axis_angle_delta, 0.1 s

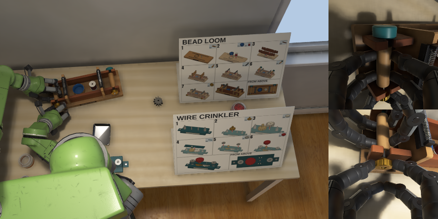R 501 -130 38, 60 -36 -71, -16 -93 33, 21, tips 19 -17 146, 18 19 146, -18 6 142, -18 -6 142. L 575 -140 47, -9 -52 -85, -15 -84 53, 15, tips 19 16 145, 18 -15 145, -18 -15 145, -18 16 145. Base. Camera -195 -292 1469, 34 -15 -93, -40 -91 0

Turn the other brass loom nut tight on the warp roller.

right position: 0.0 0.3 -0.3; rotation: 0.99 -0.17 0.00 26.8; gripper: 0.6; thumb: -0.1 1.5 -0.6; index: 0.0 -2.1 -0.8; middle: 0.0 -0.7 -0.3; ring: 0.0 0.7 -0.3
left position: -0.2 0.1 -0.4; rotation: -0.98 0.20 -0.05 9.2; gripper: 0.1; thumb: 0.0 -1.9 -0.9; index: 0.0 2.7 -1.3; middle: 0.0 2.7 -1.3; ring: 0.0 -3.2 -1.8
base: 0.0 0.0 0.0
